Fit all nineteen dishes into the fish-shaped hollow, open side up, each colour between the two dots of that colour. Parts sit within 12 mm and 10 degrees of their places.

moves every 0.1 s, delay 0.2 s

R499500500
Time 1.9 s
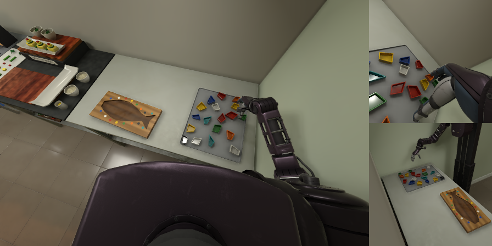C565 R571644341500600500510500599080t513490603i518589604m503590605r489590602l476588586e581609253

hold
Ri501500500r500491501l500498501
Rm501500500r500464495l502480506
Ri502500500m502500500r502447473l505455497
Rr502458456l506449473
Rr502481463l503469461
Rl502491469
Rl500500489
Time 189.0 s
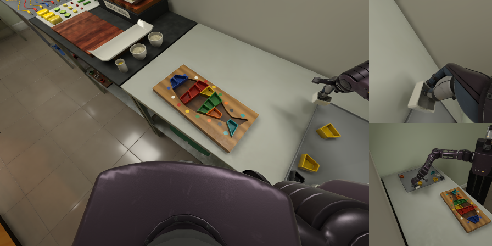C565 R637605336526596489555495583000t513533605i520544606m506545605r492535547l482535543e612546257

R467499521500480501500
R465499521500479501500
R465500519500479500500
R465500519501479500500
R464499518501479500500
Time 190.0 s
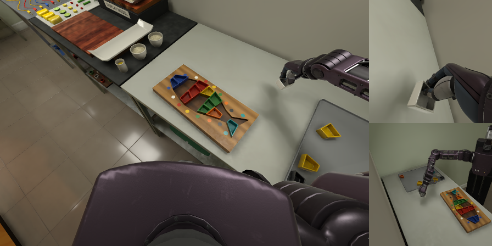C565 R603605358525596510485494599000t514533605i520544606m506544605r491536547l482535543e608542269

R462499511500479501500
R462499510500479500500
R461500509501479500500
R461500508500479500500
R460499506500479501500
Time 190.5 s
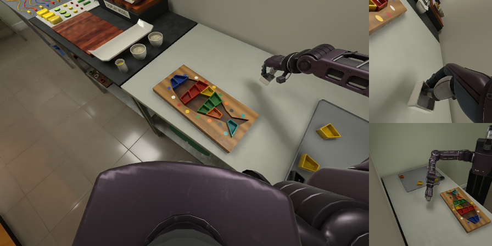C565 R584605364520596518450494586000t514533605i520544606m506544605r491536547l482535543e604542277

R460499505500479500500
R461499504500479500500e490506516
R460499503500479500500e489507517
R460500501500479501500e489508516
R460499500501479500500
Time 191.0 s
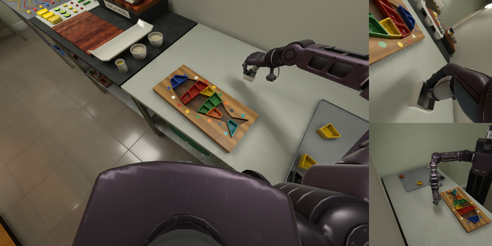C565 R564605367511596524422494563000t514533605i520544606m506544605r491536547l482535543e599544285

R460499499500478500500
R460500498500479500500
R460500497500479501500
R460499496500479500500
R460499494500479500500e482505517
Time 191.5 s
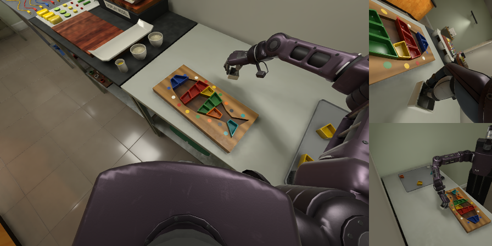C565 R544605368501596526405493530000t514533605i520544606m506544605r491536547l482535543e592550294

R460499493500479500500e480504518
R461499492500479500500e480505516
R462500491500479500500e479506516
R461500489500479501500e477505517
R461500488500479500500
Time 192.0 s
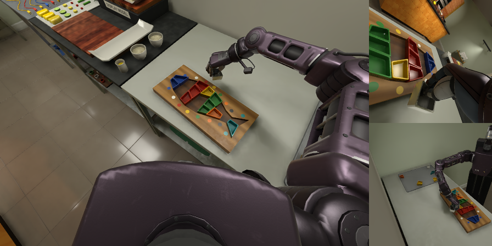C565 R524605365491596525400493494000t514533605i520544606m506544605r491536547l482535543e582553303

R462499487500479500500
R463501486500480500500
R466502486500481500500
R468504486500482500500
R473505488500484500500
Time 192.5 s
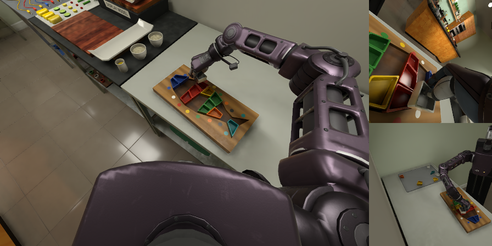C565 R505605358483596520409492458000t514533605i520544606m506544605r491536547l482535543e570555310

R478505489500487500500
R486505492500491500500
R491506495500494500500
R496504498e495499502
hold
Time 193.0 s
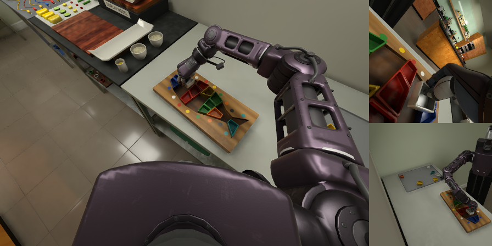C565 R494608353478596515421492439000t514533605i520544606m506544605r491536547l482535543e561558313

R499499499
hold
hold
Rt504517493i497491496m498493497
hold
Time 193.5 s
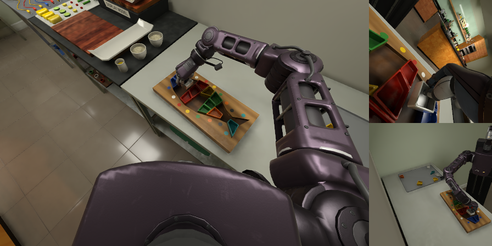C565 R494609353478596515422492438000t514533605i520544606m506544605r491536547l482535543e561557314

R499500498
hold
Rt503516494i498490496m500495498
hold
hold
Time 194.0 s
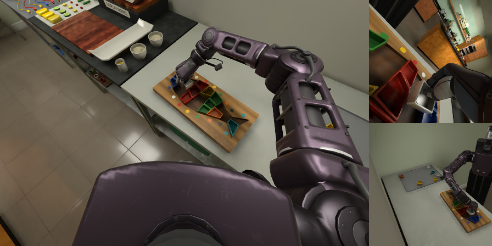C565 R494609353478596515422492438000t514533605i520544606m505544605r491536547l482535543e561557313

R498501499501494498500
R497504500502489497500m499493496
R497508500502491498500
R498510499
R500511499t502516493m500494497
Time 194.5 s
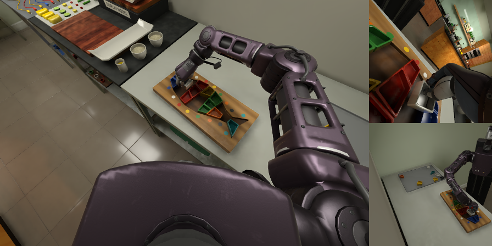C565 R493610353479597514428495431000t514533605i521544606m505544605r491536547l482535543e558557314

R500511499
R500510499
R499508499
R499505499
R500504499
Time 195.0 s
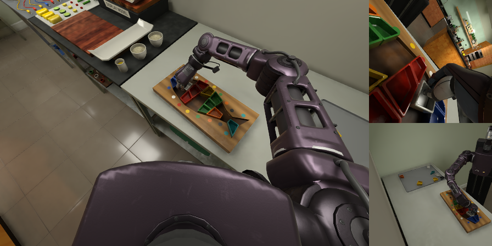C565 R494616353479597515429495430000t514533604i521544606m505544605r491536547l482535543e556561314

R500502499
hold
R499500499
hold
hold
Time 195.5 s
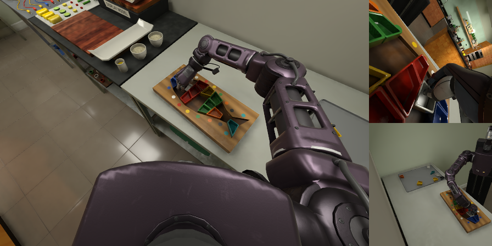C565 R494617353479597515429495430000t514533604i521544606m505544605r491536547l482535543e556562314

Rt501508497i498495498m500497498
Rt501500500i500501500m500499500
Rt500498500i500502500m500502500
Rt500496500i500504500m500504500
Rt500493500i501510500m500508500r500500501l500500501
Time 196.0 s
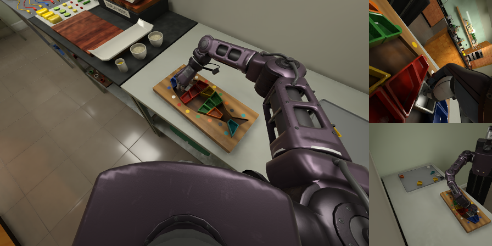C565 R494617353479597515429495430001t514531605i521545606m505545605r491536547l482535543e556562314

Ri500508500r500499504l500499503
Rt499494500i499504500r500499503l500499502
Rr500499505l501499504
R499496499t499497500l500500503
R499488499r500499504
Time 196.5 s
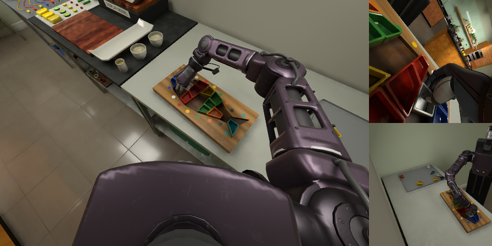C565 R494617353479597515429495430016t513524604i520553606m505553605r491535551l482534546e556562314

R499478499t500502500l500500501
R499472499l501500501e503483502
R499477499e502484502
R499487499
Rt500501500l500499501
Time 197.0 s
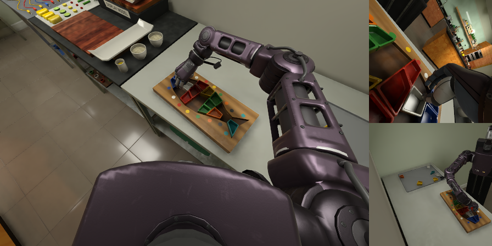C565 R494608353479597515429495430015t512525604i520553606m505553606r491534555l482534549e558556314

hold
hold
B500499500
B498495498
B494488495
B489478492
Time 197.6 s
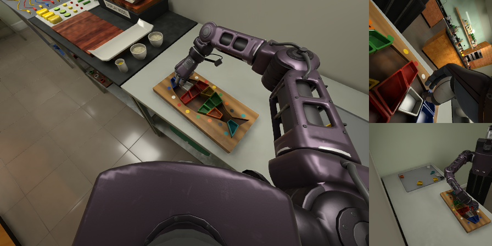C565 R494607353479597515429495430014t513526604i520553606m505553606r491534555l482533550e559556314

B485469488
B482461485
B479454482
B476448480
B473444477
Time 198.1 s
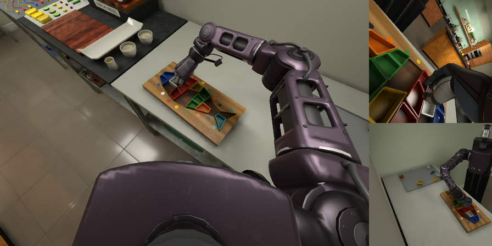C565 R494607353479597515429495430014t513526604i520553606m505553606r491534555l482533550e562555312

B471441476
B470438476
B470438476
B470439475
B471441476
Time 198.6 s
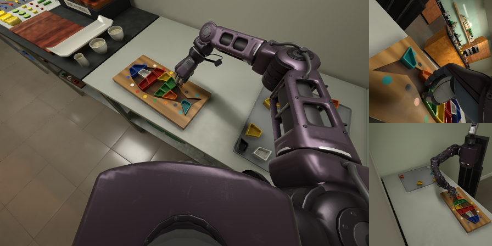C565 R494607353479597515429495430014t513526604i520553606m505553606r491534555l482533550e558555314

B473444478
B476449480
B478454482
B481460485
B485469488
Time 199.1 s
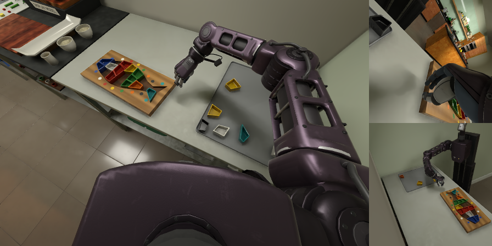C565 R493607353479597515429495430014t513526604i520553606m505553606r491534555l482533550e560556313

B490478491
B494486494
hold
hold
hold
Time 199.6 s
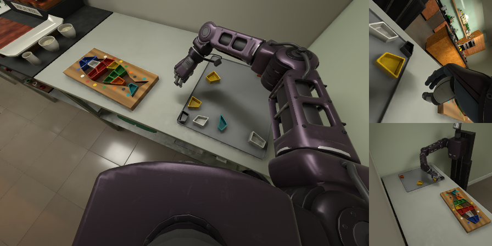C565 R493607353479597515429495430014t513526604i520553606m505553606r491534555l482533550e557556315

hold
hold
R504498502500503500500
R506498506500507499500
R511498511499511499500
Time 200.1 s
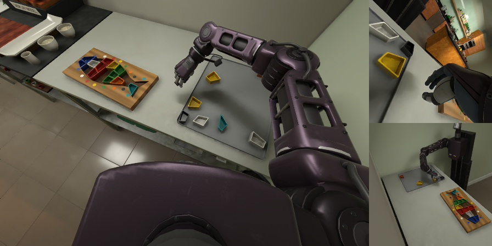C565 R494607353479597515429495430014t513526604i520553606m505553606r491534555l482533550e558556314

R516498514499514499500
R521498517499517499500
R523498518499519499500
R525499518498521499500
R526499518498521499500e514496495
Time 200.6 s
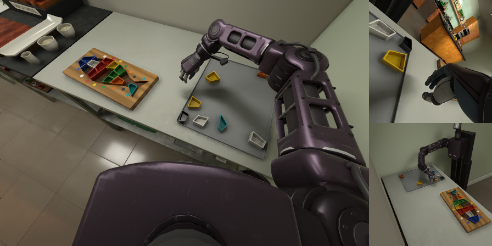C565 R501606359483597517416495445014t513526604i520553606m505553606r491534555l482533550e562555313

R527500518498521499500e514495494
R527499517499520499500e514496494
R527500516499520500500e513496495
R528499516498521500500e513496493
R528499515498521500500
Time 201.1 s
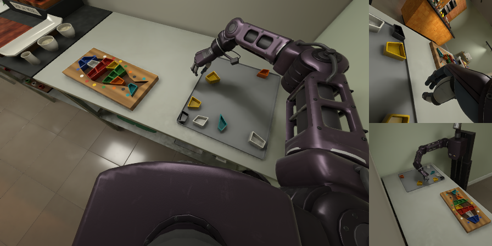C565 R516606369492598518402495482014t513526604i520553606m505553606r491534555l482533550e571553310

R528499514498520500500
R528500512498520500500
R529500512498520500500
R530499511499521500500
R530499511499521500500
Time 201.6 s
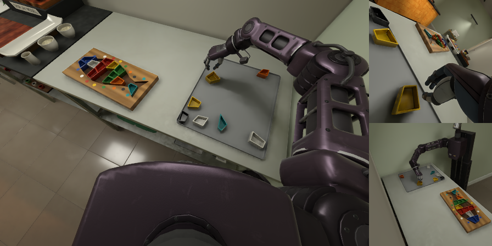C565 R531607377498599516402495518014t513526604i520553606m505553606r491534555l482533550e577552306

R530499510498521500500
R531499509498520500500e508495496
R531499508499520501500e509493495
R531499507499520501500
R531499507499521501500
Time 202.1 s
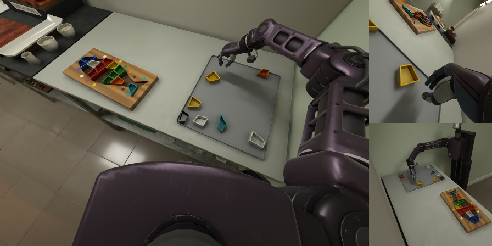C565 R547606382502599513415495552014t513526604i520553606m505553606r491534555l482533550e582550303

R531499506499521501500
R531499505499520501500
R533499504499520501500
R532499503499520501500
R532499503499521502500
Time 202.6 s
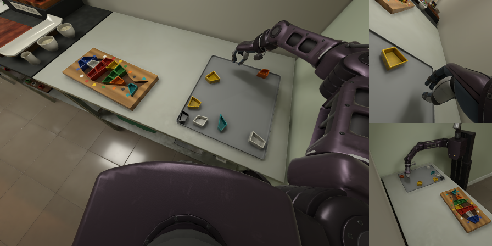C565 R564606386504599509439495579014t513526604i520553606m505553606r491534555l482533550e585548300

R532499502499521502500
R532499501499521501500e502493498
R532500500500520501500e502492499
R533501499500520501500
R533503498500521502500
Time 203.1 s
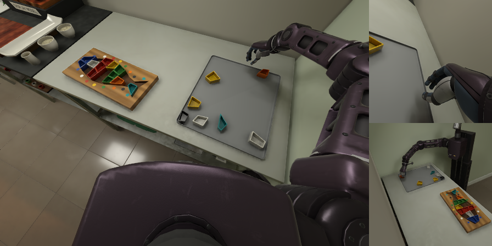C565 R581607387504600506471495596014t513526604i520553606m505553606r491534555l482533550e587546299

R532504498500521502500
R529506498500519501500
R526507497500517501500e502508498
R521508497500515501500e502510500
R517509497500513501500
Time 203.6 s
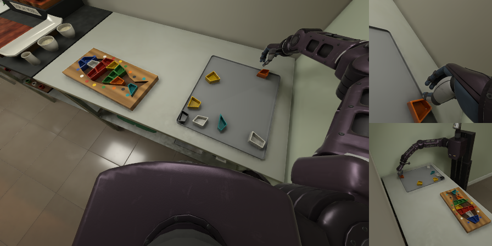C565 R597609387502600505506495600014t513526604i520553606m505553606r491534555l482533550e588546298

R509508498500509500500
R504507498501506500500
R501503499501503500500
R499501499
hold
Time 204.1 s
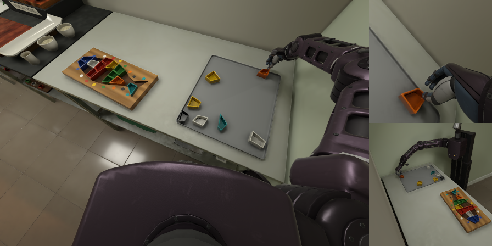C565 R603613386501600505523495597014t513526604i520553606m505553606r491534555l482533550e588548298

hold
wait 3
R499498499
hold
hold
hold
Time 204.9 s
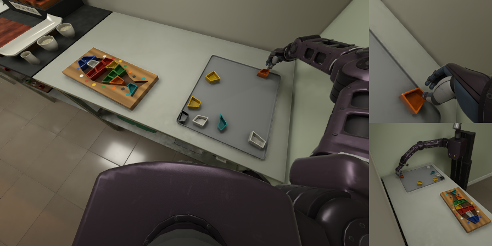C565 R603613386501600505523495597014t513526604i520553606m505553606r491534555l482533550e587548298

R498505499
R498511499
R499514499
R499513499t500505500i500494500m500495500
R499509499
R499505499t500505500i500493499m500494499
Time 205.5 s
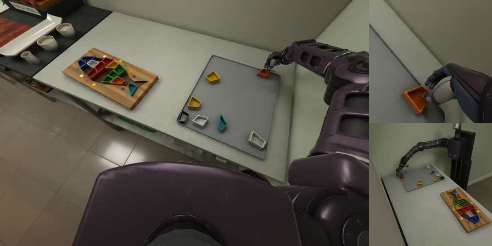C565 R603618386501600505523495597012t513527604i520552606m505552606r491534555l482533550e586552299

Rt500505500i500493499m500494499
Rt500504500
Rt500500499i500499500m500496500
R499498498t500505498i499498499m500499499
R499494498t501511496i498496498m500497498r500500498l501500499
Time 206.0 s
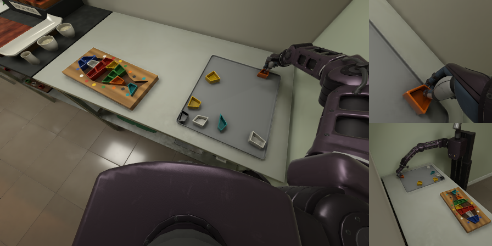C565 R603619386501600505523494597001t512531605i520544606m505545605r491534555l482533550e586553300

R499487499t502517494i498493497m500496497l501500498
R499476499m500495497r500500497
R498468499t502514495m500494497l501500498
R498468499r500500498l501500498
R499475499m499494497r500500498
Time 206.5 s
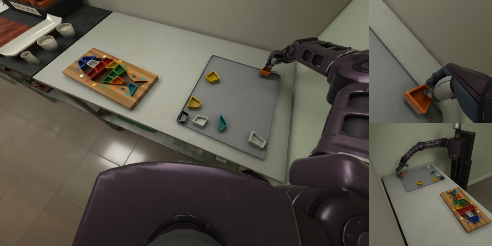C565 R603611386501600505523494597000t513533604i520544605m506545605r491534553l482533548e588548298

R499486499r500500498l500500498
hold
Rr500500498l500500498
hold
hold
B500502499
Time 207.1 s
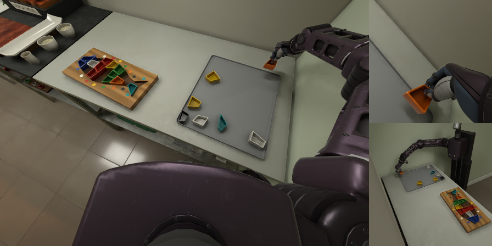C565 R603605386501600505523495597000t513533604i520544605m505545605r492533549l482533544e589544297

Rr500501499l500501499 B500506496
B500513493
B499520488
B499527484
Rr500501499l500501500 B499533480
B499540477
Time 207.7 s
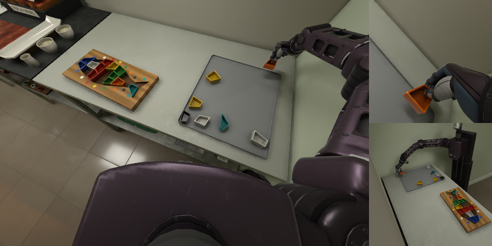C565 R603605386501600505523495597000t513533604i520544605m505545605r492534548l482534543e587544296

R498499499 B498545474
B499550470
B499554468
B499560465
Rr500501499 B499564463
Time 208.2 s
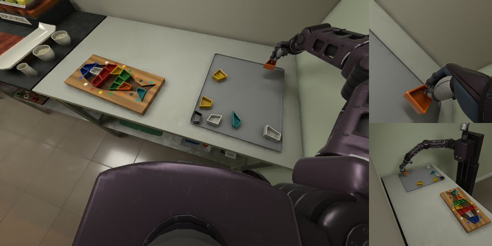C565 R603605386501600505523494597000t513533604i520544605m505545605r492535547l482535543e587544296

B499566461
B499569459
B499571458
B500573456
B500574456
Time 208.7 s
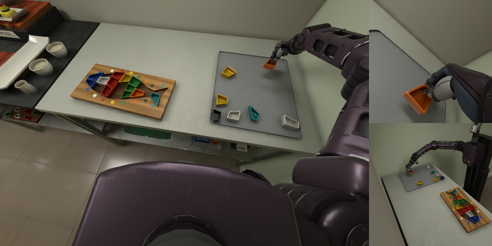C565 R603605386501600505523494597000t513533604i520544605m505545605r492536547l482535543e586544296

B499573457
B499572457
B499571457
B499569459
B499568460
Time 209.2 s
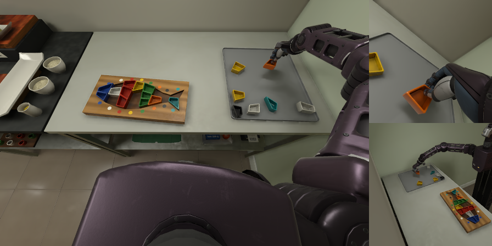C565 R603605386501600505523494597000t513533604i520544605m505545605r492536547l482535543e587544296

B499564462
B499561464
B499556467
B499551470
B499545473
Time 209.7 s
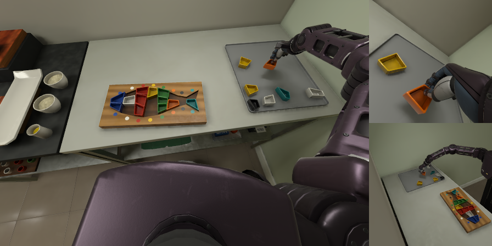C565 R603605386501600505523494597000t513533604i520544605m505545605r492536547l482535543e587544296

B499540476
B499535479
B499528484
B499521488
B499514491
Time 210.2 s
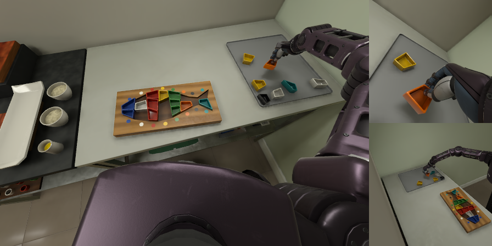C565 R604605386501600505524494597000t513533604i520544605m505545605r492536547l482535543e589544297

B500508495
hold
hold
hold
hold
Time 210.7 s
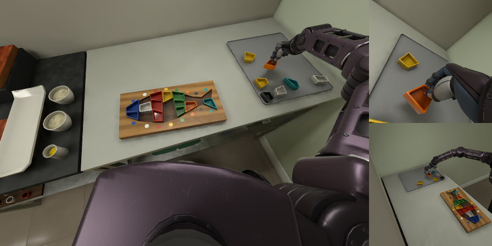C565 R604605386501600505524495597000t513533604i520544605m505545605r492536547l482535543e589544297

hold
R490497495500503500500
R481496490500506500500e507487493
R469496484499509500500e509486489
R461496480499511501500e509490490
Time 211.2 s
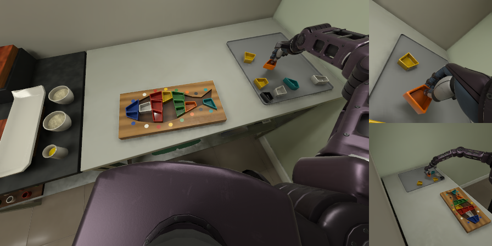C565 R601605385501600505526495596000t513533604i520544605m505545605r492536547l482535543e590541295

R453497477499514501500e506492492
R447497474500517500500
R444498473500518500500
R444498473500517501500
R444500473499517501500e482492516
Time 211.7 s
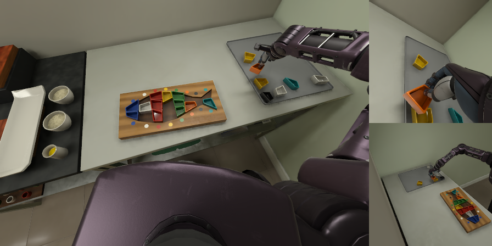C565 R580603374502600504547495588000t513533604i520544605m505545605r492536547l482535543e592536293

R443500472499517501500e475490521
R443500472499518501500e467485524
R443500472499518501500e457479526
R443501471498518501500e449474525
R443500472498517501500e440472523
